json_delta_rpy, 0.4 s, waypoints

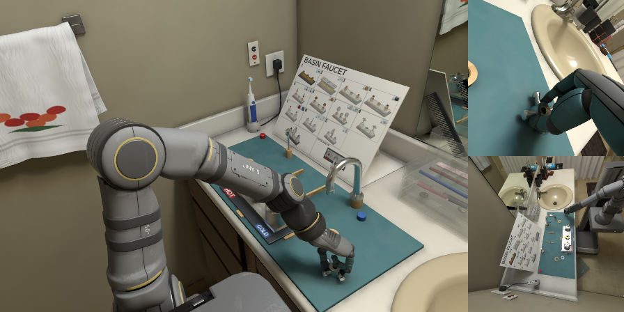R 36 -366 26, 0 0 -100, -82 -57 0, 10, tips 13 22 105, 13 53 105, 6 37 60. Base. Camera -302 -14 630, 77 -35 -54, -47 -87 -11

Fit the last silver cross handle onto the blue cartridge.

{"arm": {"position": {"x": 30.9, "y": 2.6, "z": 39.0}, "rotation": {"roll": 0.0, "pitch": 0.0, "yaw": 1.6}, "grip": 0.00, "thumb": {"thumb_x": 0.0, "thumb_y": 7.0, "thumb_z": -2.0}, "index": {"index_x": 0.0, "index_y": -6.0, "index_z": -2.0}, "middle": {"middle_x": 0.0, "middle_y": 0.0, "middle_z": -4.2}}, "base": {"forward": -0.1, "left": -0.1, "turn_left": 0.0}}
